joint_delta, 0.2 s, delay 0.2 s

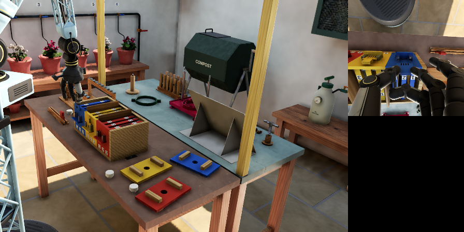R joints 22 29 2 141 17 3 -90, 471 -135 206, 12 0 -99, 60 80 7, 23, tips 0 -25 177, 30 67 178, 0 21 179, -30 -23 134. Torso joints 617. Base. Camera -967 -969 832, 90 20 -40, 25 -97 7

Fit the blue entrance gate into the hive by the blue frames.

R511528512496421475576485t500510497i500500501m500486495r500500500 B500500500
